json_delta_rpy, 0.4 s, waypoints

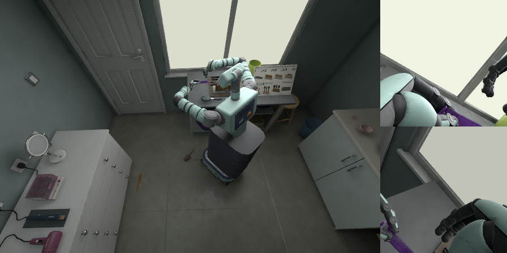R 546 -183 991, 1 11 -99, 87 -49 -4, 26, tips 12 20 105, 18 59 105, 4 59 106. L 571 -129 936, -46 -88 -13, -89 46 2, 0, tips 13 -35 105, 18 -45 105, 4 -46 105. Base. Camera -330 769 1996, 44 -36 -82, -67 -74 -4

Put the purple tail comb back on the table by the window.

{"right": {"position": {"x": -0.1, "y": 0.3, "z": 0.1}, "thumb": {"thumb_x": -0.1, "thumb_y": 0.1, "thumb_z": 0.0}}, "left": {"position": {"x": 0.2, "y": -4.3, "z": -0.8}, "rotation": {"roll": 0.5, "pitch": 0.9, "yaw": -0.2}, "thumb": {"thumb_x": 1.5, "thumb_y": -11.1, "thumb_z": -4.0}, "index": {"index_x": -0.6, "index_y": 7.2, "index_z": -3.1}, "middle": {"middle_x": -0.6, "middle_y": 3.9, "middle_z": -1.8}}, "base": {"forward": 0.1, "left": -0.2, "turn_left": 0.0}}
